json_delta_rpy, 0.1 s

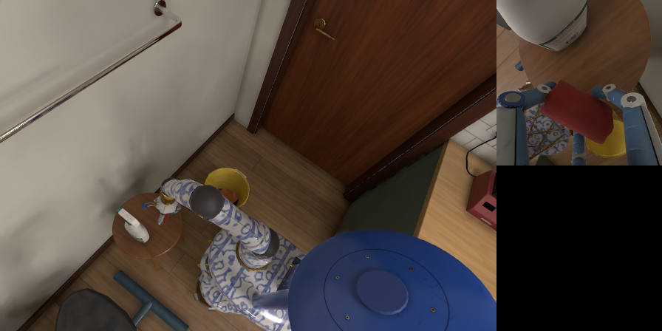R 483 86 551, 5 18 -98, 39 -91 -14, 57, tips 0 -46 146, 27 15 146, -30 16 145. Camera 154 325 1810, 12 -48 -87, -81 -56 20

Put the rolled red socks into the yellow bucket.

{"arm": {"position": {"x": 0.0, "y": 0.2, "z": 0.4}, "grip": 0.30}}
